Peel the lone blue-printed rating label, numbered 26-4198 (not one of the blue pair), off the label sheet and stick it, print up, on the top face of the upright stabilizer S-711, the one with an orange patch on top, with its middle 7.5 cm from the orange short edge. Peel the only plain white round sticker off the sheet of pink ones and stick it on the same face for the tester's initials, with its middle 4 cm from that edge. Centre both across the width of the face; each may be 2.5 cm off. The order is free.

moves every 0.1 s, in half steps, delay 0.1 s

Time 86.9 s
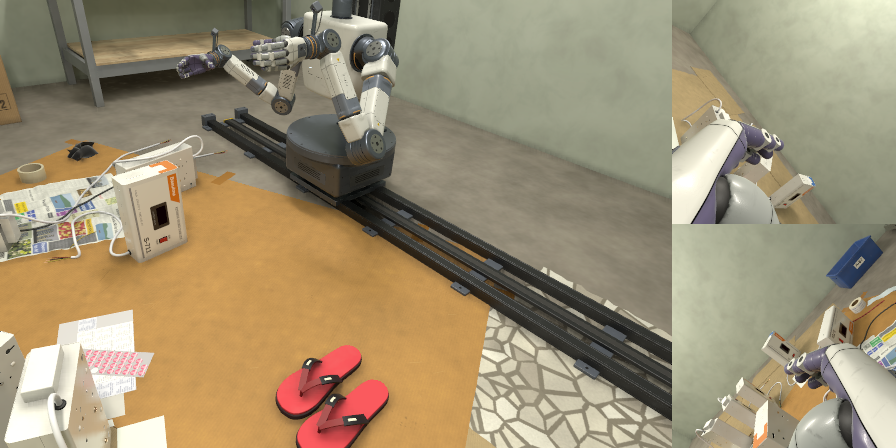C533 R375618689528504404404501472096t515488623i521606624m504606625r487607622l472604602e452665748 L452568563401507489489504599096t515512623i521394624m504394625r487393622l472396602e533637570

hold
B500504500
B500514500
B500528500
B500541500
B500551500
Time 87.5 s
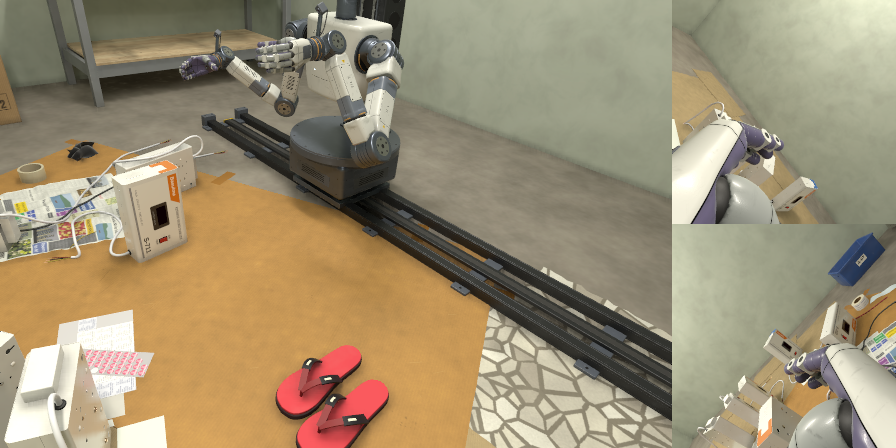C533 R380618683528503404404501472096t515488623i521606624m504606625r487607622l472604602e456665744 L457568557401507488489504599096t515512623i521394624m504394625r487393622l472396602e536637565

B500558500
B500562500
B499561500
B499557500
B500549500
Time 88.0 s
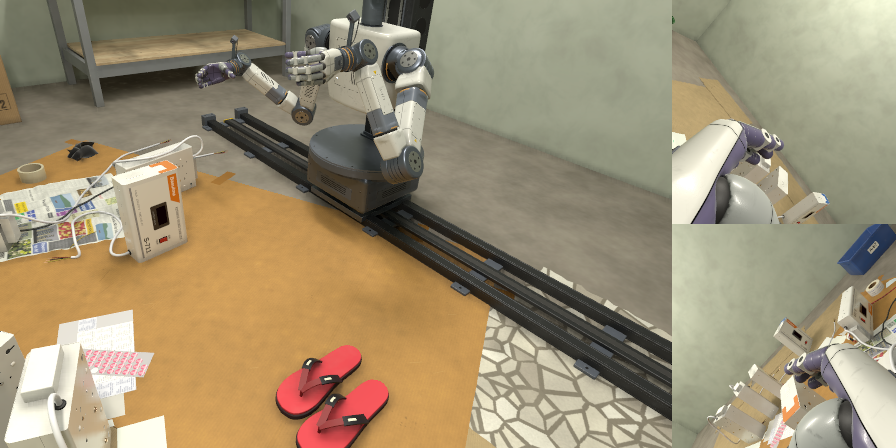C533 R402618659528503404404501472096t515488623i521606624m504606625r487607622l472604602e477665721 L479568534401507489489504599096t515512623i521394624m504394625r487393622l472396602e557637543

B501539500
B500527500
B499513500
B500503503
B501498509
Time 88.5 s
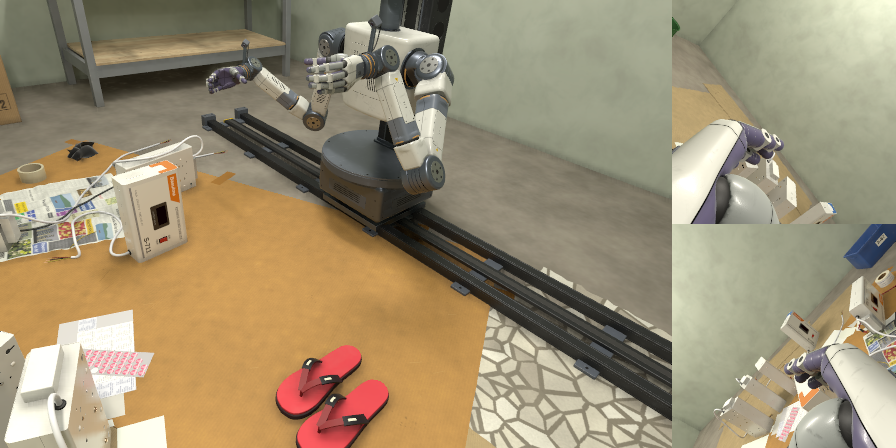C533 R413618648528504404404501472096t515488623i521606624m504606625r487607622l472604602e490665707 L489568522401507489489504599096t515512623i521394624m504394625r487393622l472396602e570637529

B500499517
B499500525
B500501533
B501501540
B500501547
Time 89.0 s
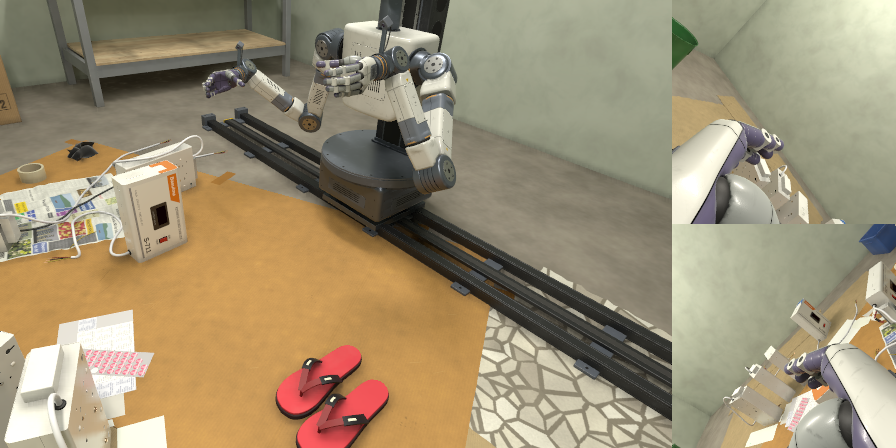C533 R413618635536503407407501464096t515488623i521606624m504606625r487607622l472604602e485665703 L500568517402507480480504598096t515512623i521394624m504394625r487393622l472396602e579637530

B500500554
B500500560
B500500565
B500500569
B500500574
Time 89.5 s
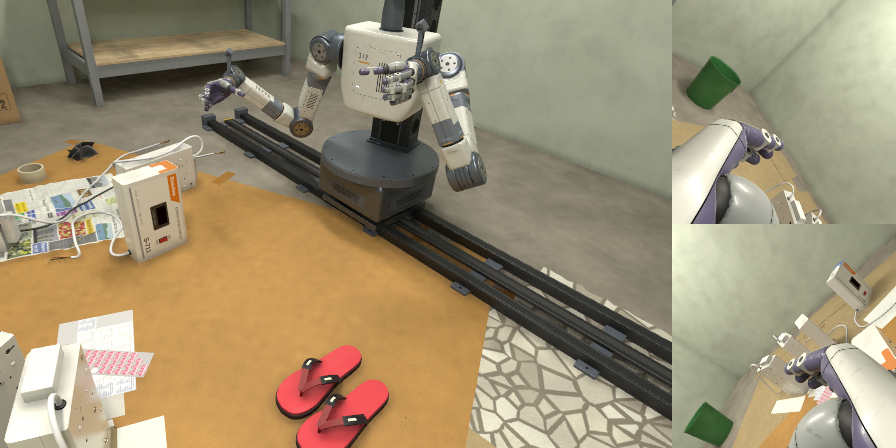C533 R419618604556503417417501444096t515488623i521606624m504606625r487607622l472604602e476665687 L531568508409507459459504591096t515512623i521394624m504394625r487393622l472396602e603637538

B500500577
B500500581
B500500582
B500500583
B500500583
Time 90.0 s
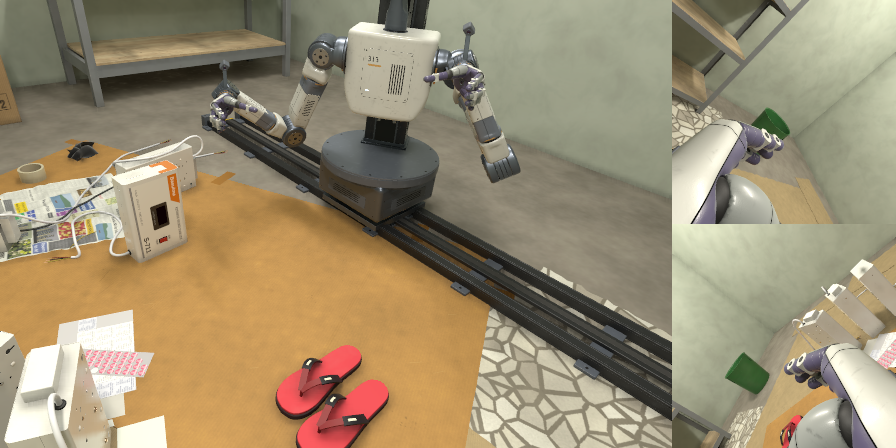C533 R439618566578503437437501422096t515488623i521606624m504606625r487607622l472604602e468665662 L573568507425507434434504575096t515512623i521394624m504394625r487393622l472396602e633637556

B500500583
B500500582
B500500579
B500500576
B500500572
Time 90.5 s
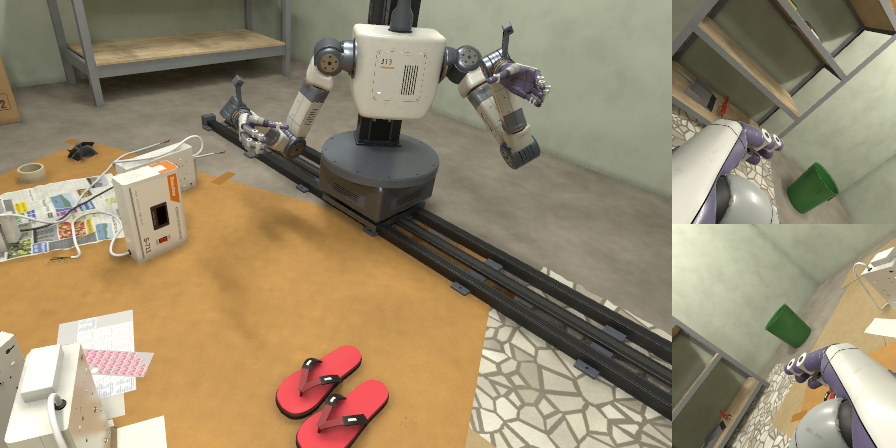C533 R470618535593503464464501407096t515488623i521606624m504606625r487607622l472604602e469665635 L616568519449507414414504552096t515512623i521394624m504394625r487393622l472396602e658637585

B500500569
B500500564
B500500558
B500500552
B500500545
